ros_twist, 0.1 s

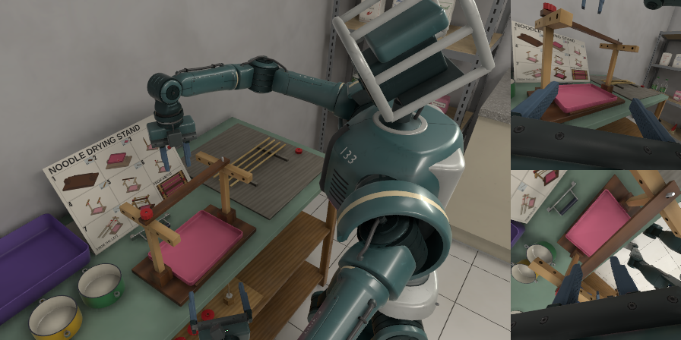R 533 -79 334, -2 3 -100, -86 -51 0, 44. L 387 146 123, 38 -92 12, -92 -39 -3, 110. Base. Camera 194 700 932, 13 -79 -60, -99 -16 -1

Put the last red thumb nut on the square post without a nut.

right_twist: {linear: {x: -0.101, y: -0.248, z: -0.032}, angular: {x: 0.04, y: -0.01, z: 0.40}}
right_gripper: {position: 0.044}
left_twist: {linear: {x: 0.000, y: 0.000, z: 0.000}, angular: {x: 0.00, y: 0.00, z: 0.00}}
left_gripper: {position: 0.110}
cmd_vel: {linear: {x: 0.000, y: 0.000}, angular: {z: 0.00}}
